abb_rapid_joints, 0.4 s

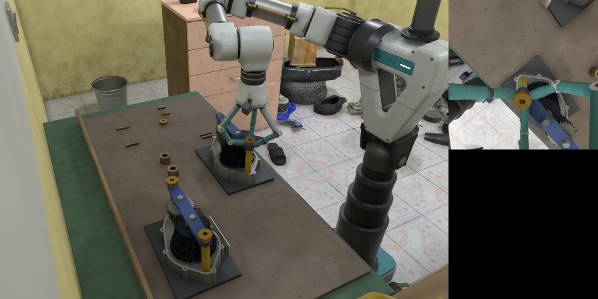R joints 114 46 -105 115 -77 84 -39, 422 -120 974, 0 1 -100, 28 -96 -1, 22, tips 0 -19 166, 14 9 166, -13 10 166. Torso joints 313. Base. Camera 912 560 1563, -42 -70 -57, -86 51 1
MoveAbsJ [114.2,45.6,-104.6,115.5,-77.1,84.0,-39.1], vmax, fine, tool0;
g_MoveTo 22.1;
Set_thumb [0.0,-19.3,165.8];
Set_index [14.2,9.2,165.6];
Set_middle [-12.9,9.5,165.9];
Set_torso [313.1];
Set_base [0.0,0.0,0.0];

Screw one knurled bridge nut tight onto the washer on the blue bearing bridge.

MoveAbsJ [117.2,44.4,-108.4,115.1,-75.8,81.8,17.8], vmax, fine, tool0;
g_MoveTo 6.8;
Set_thumb [0.0,-12.3,162.3];
Set_index [8.3,3.7,162.5];
Set_middle [-2.9,2.2,160.2];
